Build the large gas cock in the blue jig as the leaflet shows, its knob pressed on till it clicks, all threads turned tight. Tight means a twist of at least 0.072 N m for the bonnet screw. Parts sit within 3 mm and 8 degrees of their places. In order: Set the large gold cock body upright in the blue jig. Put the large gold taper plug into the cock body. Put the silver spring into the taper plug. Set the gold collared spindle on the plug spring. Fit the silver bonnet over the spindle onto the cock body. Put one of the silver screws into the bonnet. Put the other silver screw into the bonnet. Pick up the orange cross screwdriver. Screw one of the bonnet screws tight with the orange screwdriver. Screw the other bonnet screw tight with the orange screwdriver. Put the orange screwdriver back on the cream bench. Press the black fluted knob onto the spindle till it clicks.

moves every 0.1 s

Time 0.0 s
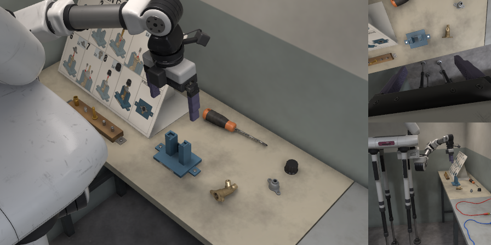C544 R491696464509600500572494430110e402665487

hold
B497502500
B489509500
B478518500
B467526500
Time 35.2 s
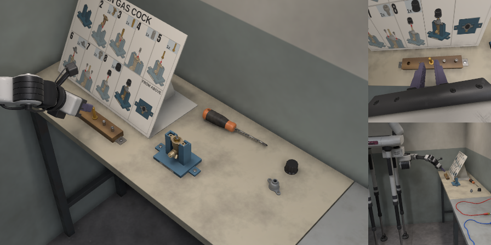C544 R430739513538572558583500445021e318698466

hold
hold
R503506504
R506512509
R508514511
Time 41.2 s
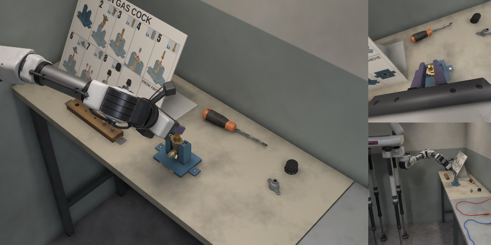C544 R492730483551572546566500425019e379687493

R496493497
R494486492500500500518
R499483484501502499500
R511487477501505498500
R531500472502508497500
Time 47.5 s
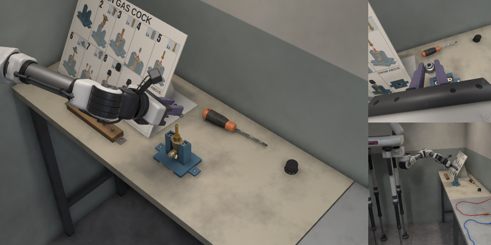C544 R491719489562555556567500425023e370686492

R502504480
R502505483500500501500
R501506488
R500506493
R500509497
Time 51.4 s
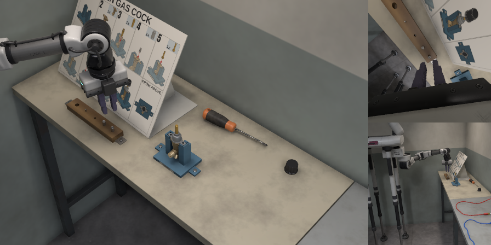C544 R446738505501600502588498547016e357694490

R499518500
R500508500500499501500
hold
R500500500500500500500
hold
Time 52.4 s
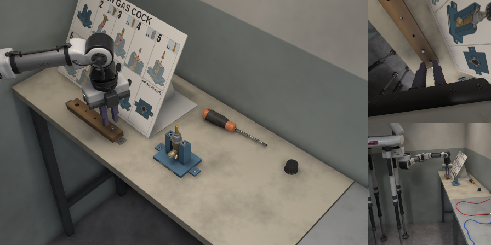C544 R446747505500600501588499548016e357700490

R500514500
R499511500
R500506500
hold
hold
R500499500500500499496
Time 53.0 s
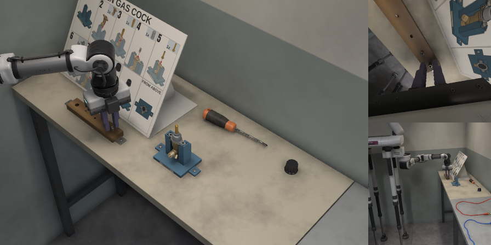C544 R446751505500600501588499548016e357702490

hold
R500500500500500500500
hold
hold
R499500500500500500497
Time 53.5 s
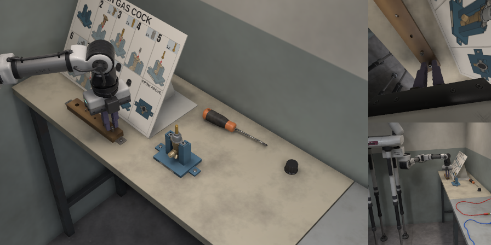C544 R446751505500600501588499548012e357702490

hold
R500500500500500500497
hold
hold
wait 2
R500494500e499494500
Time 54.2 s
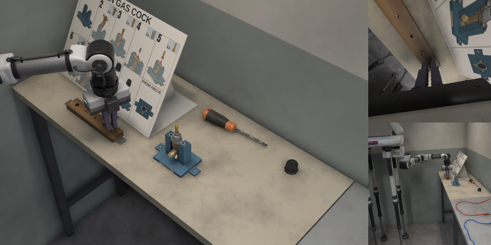C544 R446751505501600501588499548008e357702490

R501487500
R509479496500498500500
R520475490500496500500
R534471484500493500500e533481507
R544470479500490500500e543479507
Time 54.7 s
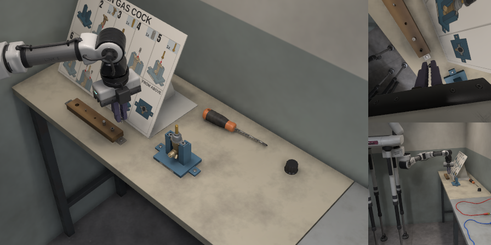C544 R454740502501600501585499553008e364696492

R550471476500488500500e550478505
R552472475500487500500e552480502
R552474475500488500500e553480498
R549478476500489500500e550483495
R535493483500493500500
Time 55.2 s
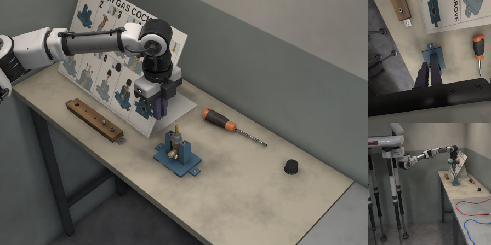C544 R482725488500600501570499571008e391685492

R520507490500496499500
R508510496
R503506498
hold
hold
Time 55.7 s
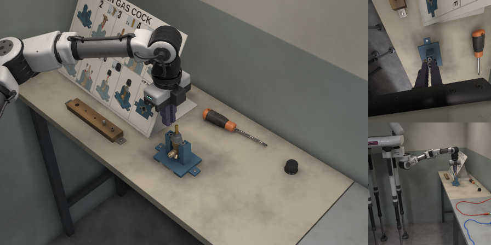C544 R486728486501600501569499573008e396686492

R500500501
hold
R500501500
R500506499499500501500
R500511499
R500514499
R500514500
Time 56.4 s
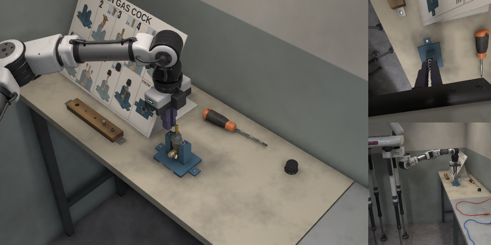C544 R486732486500600500569500573008e397689492

R500512500
R500509500
R500507500e500499500
R500506500
R500504500
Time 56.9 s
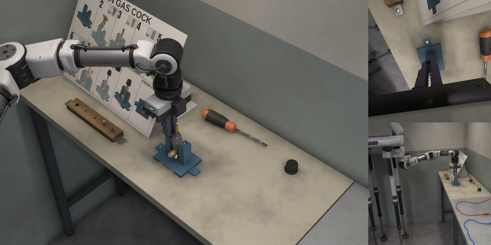C544 R486737486500600500569500573008e396690493

hold
hold
R500501500
R500501500500500500507
R500500500
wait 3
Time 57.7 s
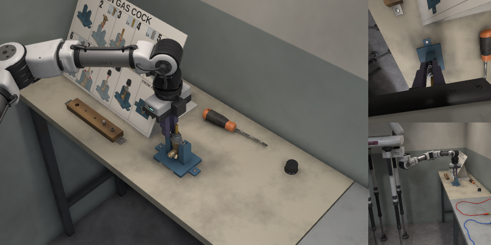C544 R486737486500600500569500573015e396690493

hold
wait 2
R500492500
R499482501500498500500
R494474503500490500500
R486473507499479500500
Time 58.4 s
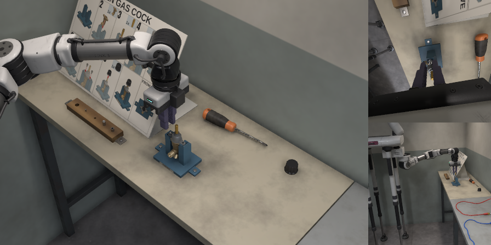C544 R484729487500600500561500579015e396688492

R476480513500466500500e477485500
R469491516500456500500e468487500
R465499518500452500500e464492500
R465502518499451500500e464495499
R465502519499450500500e465493497
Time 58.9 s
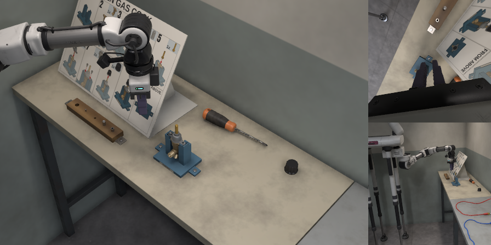C544 R468726495501600500485500599015e380682492

R465503518500450501500
R465503518500451501500
R466504518500451500500e468494493
R466506518500451500500e469494492
R466508517500451500500e470495491
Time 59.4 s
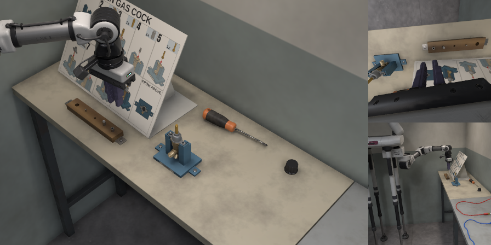C544 R451728504500600501418500558015e362679489

R468515516499451500500e471498491
R473522514499455500500e477501493
R484526509500468500500
R494526503500481500500
R499517500500492500500
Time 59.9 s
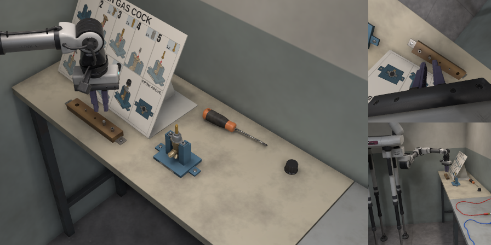C544 R440740509500600500400500493015e352681486

R499508500500497500500
hold
hold
R501500500
hold
hold
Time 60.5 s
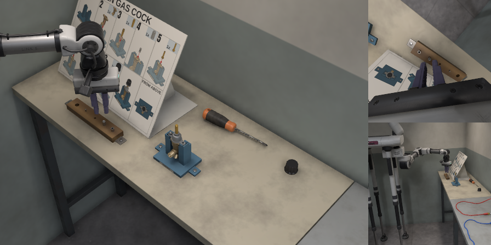C544 R440741510500600500400500492015e352682487

hold
R500508500
R500516500
R501520500
R501518500
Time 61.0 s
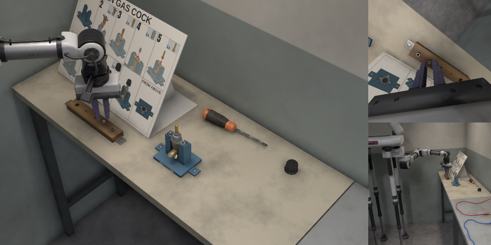C544 R440747510500600500400500492015e352685487

R501514499e501504501
R500510499
R499506500
hold
R500500500
R501499500500500500496
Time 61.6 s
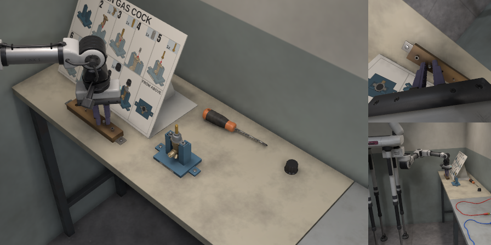C544 R440751510500600500400500492015e352687487

hold
R500500500
R500500500500500500497
hold
hold
hold
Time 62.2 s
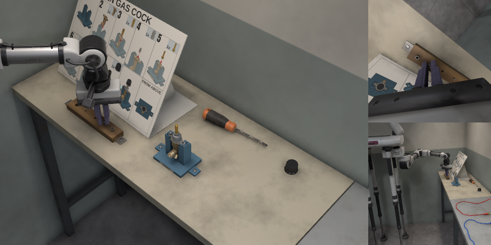C544 R440751510500600500400500492008e353687488

R500500500500500500497
R500500500500500500505
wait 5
R500494500
R501486499
R505475497500498500500
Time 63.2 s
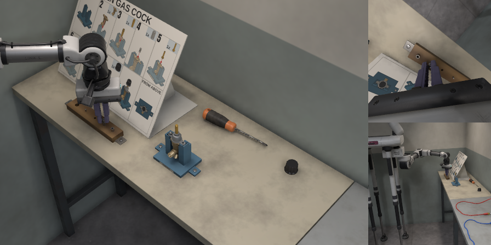C544 R441748509500600500400500492008e353686487

R512466493500494500500e510480499
R523457487500489500500e520473500
R532452481500484500500e530471501
R540453477500482500500e536472501
R544457475500481500500
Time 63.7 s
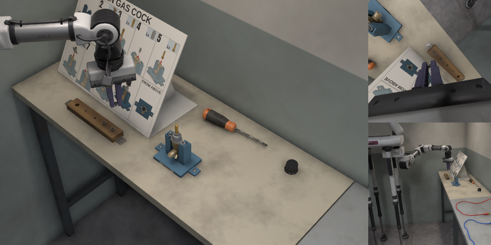C544 R454726502500600501404500471008e364673487

R548464472500481500500e547488503
R551473469500481500500
R554487468500481500500
R555499467500481500500
R553514469500482500500e551500495
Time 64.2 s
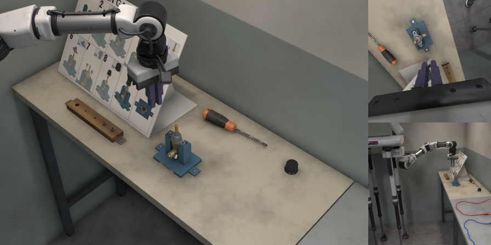C544 R481715486499600501420500440008e391667487

R547526472500484499500e544504495
R531531481500490499500e529509498
R515529491500495499500e514511501
R505519498
R502509499
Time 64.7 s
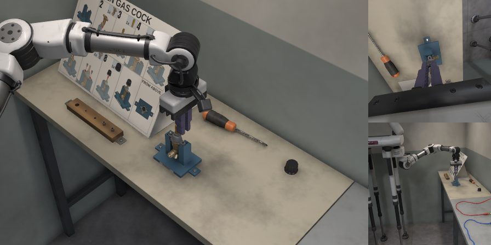C544 R495728477500600500431500427008e405671486

hold
hold
hold
R499506501
R499512500
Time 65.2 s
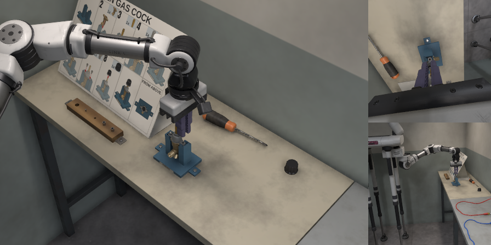C544 R495730477500600501431500427008e405672487

R500515500
R500514500
R500511500
R500509500
R500507500
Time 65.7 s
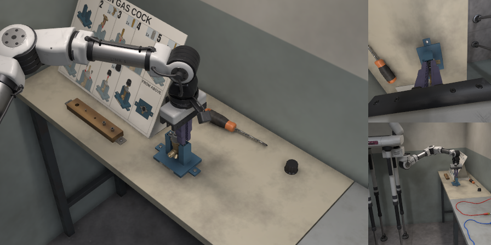C544 R495736477500600500431500427008e405675488

R500507500
hold
hold
hold
R500500500500500500510
R500500500500500500507
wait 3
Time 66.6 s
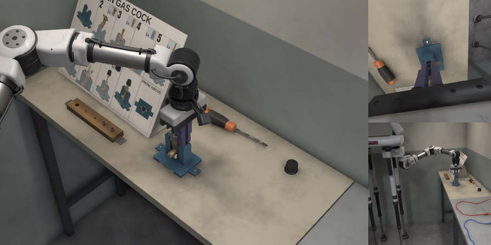C544 R495737477500600501431500427008e405676488

hold
hold
hold
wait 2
R500491500
R500481501500500500531e500488496
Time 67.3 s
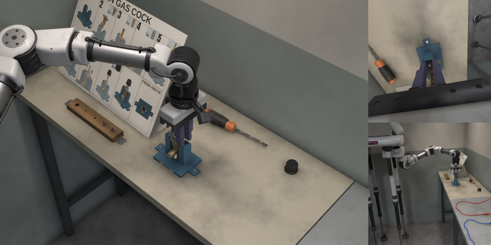C544 R495735477500600501431500427015e405675488

R503470506500499500500
R507464514500498501500
R516467529501497502500
R523476543502497502500
R527490552502496502500e536504488
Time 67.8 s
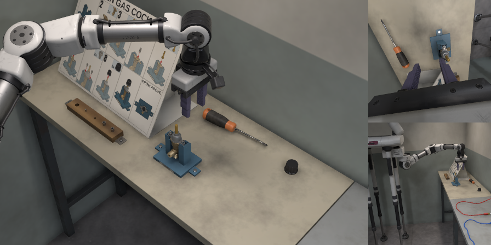C544 R502719491498600502434500425046e412671484

R528503555502496502500e541510486
R527517553503496502500e545519485
R525529549503496502500e547527482
R520540541503496502500e543532482
R515546532503497501500e537531483
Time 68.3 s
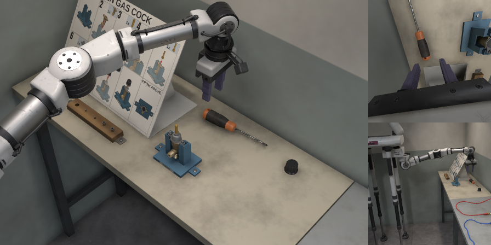C544 R514732515494600503440499420046e435681475

R508542519502498501500e520526490
R502532509e505518499
R500519503e497509503
R500510501501500500500e497504502
hold
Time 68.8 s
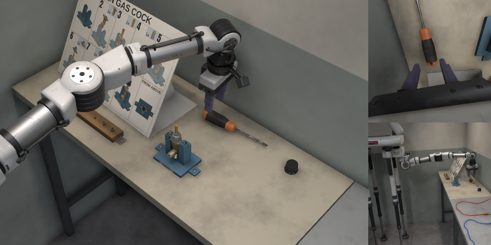C544 R516744519493600505441500419046e440690473

hold
hold
R500510498
R499519496
R499524497
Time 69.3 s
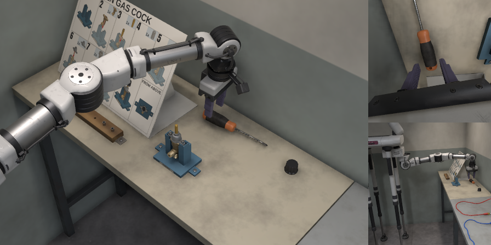C544 R516748518493600505441500419046e439691474

R499522500
R499518500
R499512500
R499506500
hold
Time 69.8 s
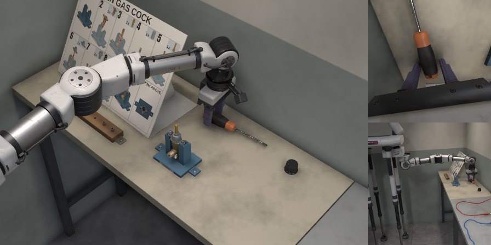C544 R515756518493600505441500419046e438695476

hold
R500500500501500500460
R500500500501500500460
R500500500500500500460
hold
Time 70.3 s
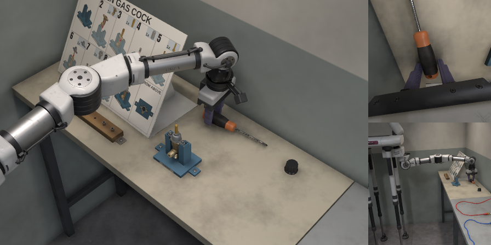C544 R515756518493600506441501419038e437695476

R500500500500500500462
hold
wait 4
R500499500
R500493500e501491499
R500485500e501483499
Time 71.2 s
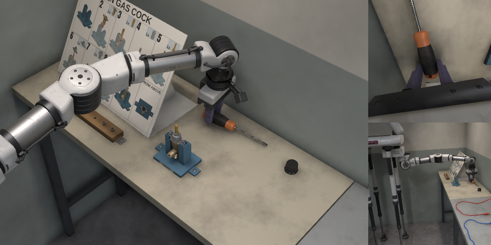C544 R515754518493600506441500419033e437694476

R500476500e500479500
R500476500e499478501
R500476500e500477500
R500480500e500480500
R501480500e500481500
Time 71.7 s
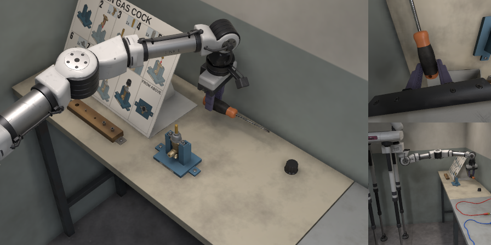C544 R515742518493600506441501419033e437682476

R500479500e500480500
R500480500e500480500
R500481500e500481500
R500481500e500481500
R500482500e500482500
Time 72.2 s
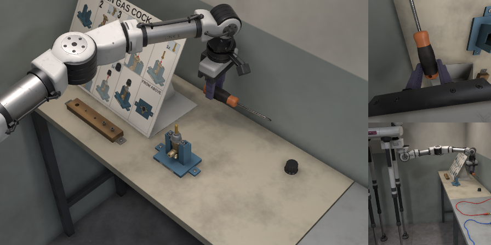C544 R515732518493600506441501419033e438672476

R500485500e500484501
R500490500e500487501
Re500494501
hold
hold
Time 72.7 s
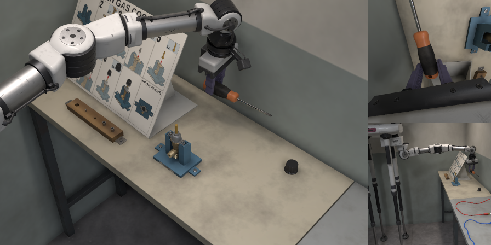C544 R515729518493600506441500419033e437667476

hold
hold
R500486500506500500500
R501473500515500501500
R501464499526501503500e489462501
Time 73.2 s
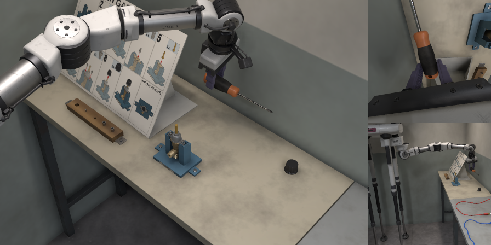C544 R515722518492598520441512420033e435663477

R502465497534503505500
R504469492537505506500
R506473486537507507500
R509478481537510509500e514491486
R511481476536512510500e516503488
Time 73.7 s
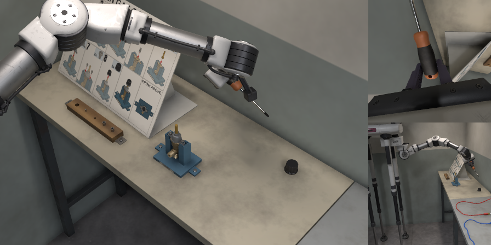C544 R518707512488562578428549450033e437648472

R512486474534514511500e518507488
R513488473534516512500e518508487
R513492472532519513500e515512491
R514495470530520515500e512511492
R514497471528521517500e509511495
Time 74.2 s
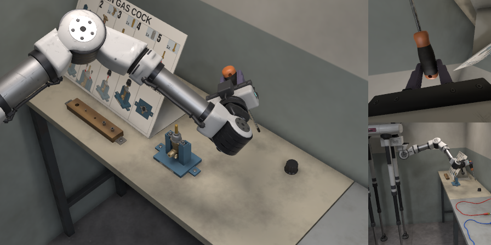C544 R525702497510508599410543506033e445652467

R514501471527522518500e505512499
R512511473525523520500e500514504
R511519476522522520500e496516508
R507525485515517516500e493523512
R503527493509511510500e490525514
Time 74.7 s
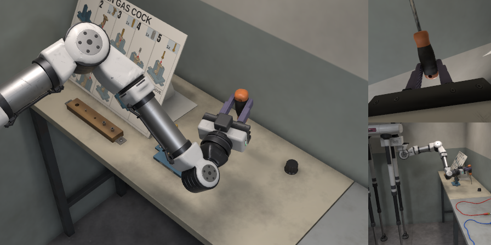C544 R530709486544483588411506546033e445661469

R501521498504506505500e493523510
R500513499500502503500e493516508
R496507493492500505500e488508511
R491509486483500509500e484498513
R488513479473500515500e481490514
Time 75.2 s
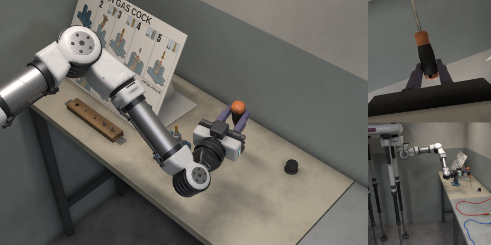C544 R528716482550497587413499550033e439667474

R487516476467500518500e479487514
R488516478464500520500e476489515
R489515481464500521500e477494514
R490514484462500521500e478498513
R493511487463500521500e483501510
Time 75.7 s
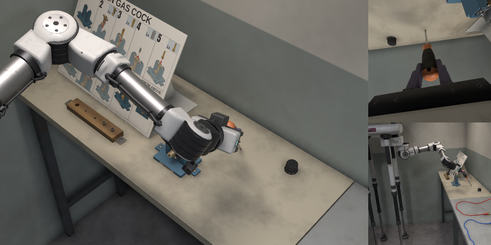C544 R522722472538563568413500549031e429663481

R495508491467500519500e489506507
R497505494473501515500e493508505
R499501497483501509500e497503502
R499495499492500504500
R500483499
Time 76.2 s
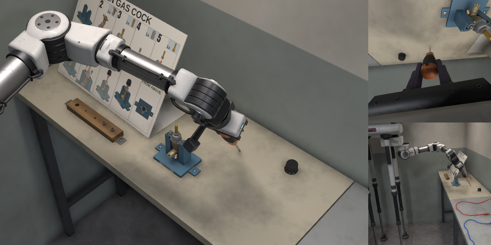C544 R521722470526586544414500551031e425664483

R500471501
R500472500
R500480500
R501490500e501492498
hold
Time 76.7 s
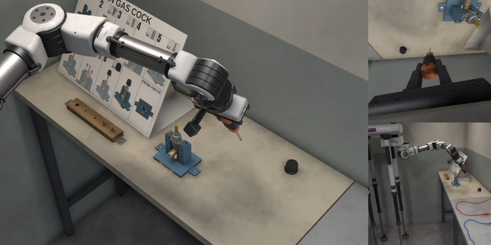C544 R521712470525586544414500550031e424659483

R500499500
hold
R500499500
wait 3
R500483501499497499500
R501465503496493498500
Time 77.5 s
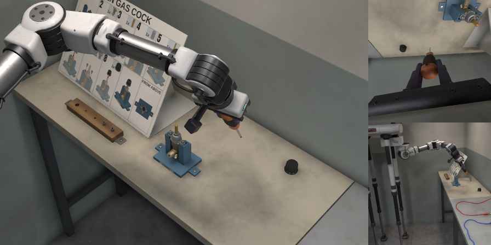C544 R522707470525587543412501548031e424658483

R501447507490483496500e499481496
R498439510484472493500e501478494
R488436510481464492500e496478496
R476442508481461493500e490481499
R465453505481459495500e482486504
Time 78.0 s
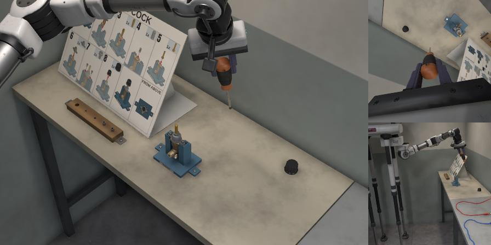C544 R515677474516595527402519490031e422648481

R457467503482458497500e476491508
R452489503483457499500e466490511
R454510503484458501500e462495512
R467531505486461502500e471506512
R483546507488466503500e482507508
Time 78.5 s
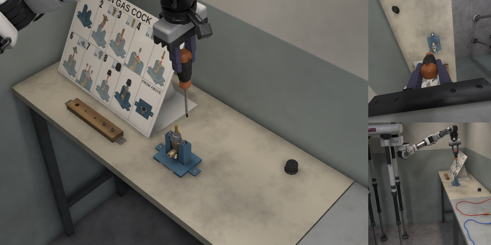C544 R494679476504600506436507423031e407645486

R495546507492478503500e491508505
R499534504496489502500e496510504
R500518501499496500500
R500508501500498500500
R500502500
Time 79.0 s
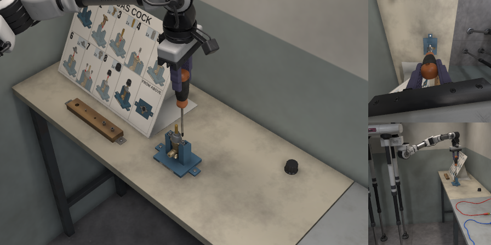C544 R494692478502600501450502414031e404649488

hold
R500500500
hold
R500501500
R500505500
R500510500
R500511500
